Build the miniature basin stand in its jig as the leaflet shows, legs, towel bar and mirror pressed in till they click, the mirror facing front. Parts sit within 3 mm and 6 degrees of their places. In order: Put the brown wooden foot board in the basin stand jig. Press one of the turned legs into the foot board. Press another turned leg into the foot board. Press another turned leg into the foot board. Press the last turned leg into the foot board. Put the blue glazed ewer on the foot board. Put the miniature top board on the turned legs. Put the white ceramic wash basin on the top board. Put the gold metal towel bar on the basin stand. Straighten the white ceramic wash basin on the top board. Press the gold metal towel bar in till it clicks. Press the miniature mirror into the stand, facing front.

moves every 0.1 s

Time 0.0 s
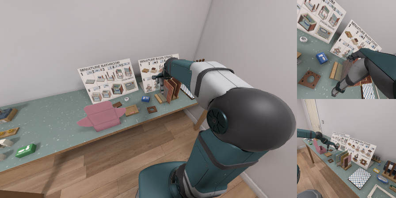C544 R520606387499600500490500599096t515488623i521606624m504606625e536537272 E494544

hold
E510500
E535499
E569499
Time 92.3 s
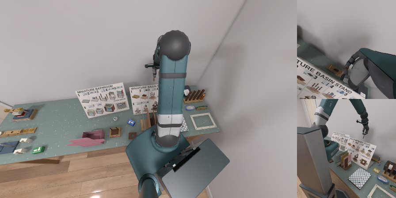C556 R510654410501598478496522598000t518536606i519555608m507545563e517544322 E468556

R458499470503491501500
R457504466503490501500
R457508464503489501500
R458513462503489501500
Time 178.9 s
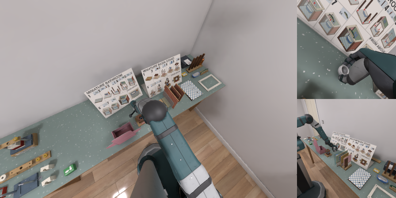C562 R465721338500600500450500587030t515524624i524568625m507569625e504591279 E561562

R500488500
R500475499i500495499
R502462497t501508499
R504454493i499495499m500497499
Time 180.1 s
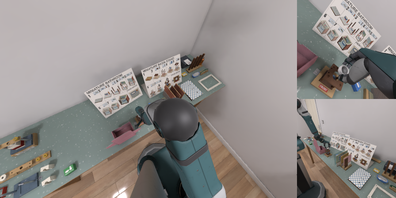C562 R481694311499600500451499587029t515524624i524568626m506568625e513558264 E561562

R505505492
hold
hold
hold
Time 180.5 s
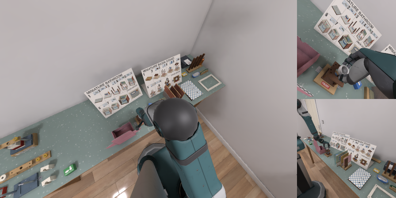C562 R482695310500600500451500587029t515524624i524568626m506568625e513558264 E561562

hold
hold
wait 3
R500504500
R499508500
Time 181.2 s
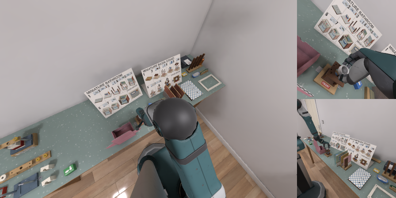C562 R482696310500600500451500587029t515524624i524568626m506568625e512559264 E561562

R499509501
R500507501501499500500
R500506500
R500505499500500500500
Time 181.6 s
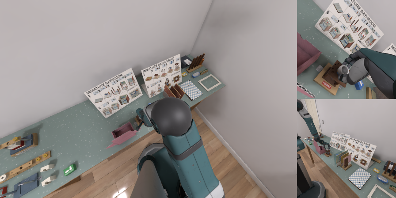C562 R482699310500600501450499587029t515524624i524568626m506568625e511562266 E561562

R500505500
R500505500
hold
hold
hold
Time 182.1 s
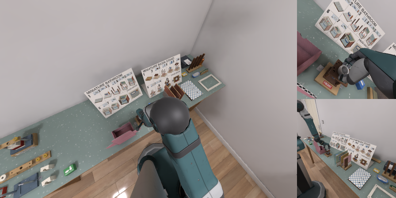C562 R482701310500600500451500587030t515524624i524568626m506568625e511563267 E561562

Rt500506499i500496499m500497499
Rt500502500i500499500m500499500
Rt500499500i500501500m500501500
Rt500497500i500503500m500503500
Rt500495500i500505500m500505500
Rt500494500i500507500m500506500
Rt500497500i500505500
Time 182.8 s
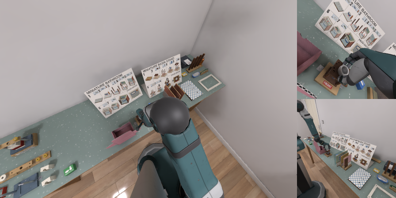C562 R482701310500600500451500587038t515519625i524572626m506572625e511563267 E561562

Ri500502500
R501499500m501501500
R501492500
R500485499
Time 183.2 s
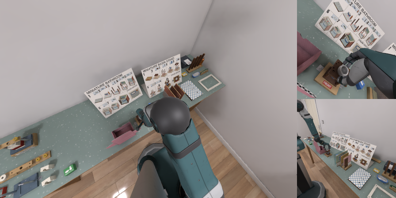C562 R482700310500600500451500587043t515517625i524576626m507576625e511562266 E561562

R500483499
R500485500
R500491500
hold
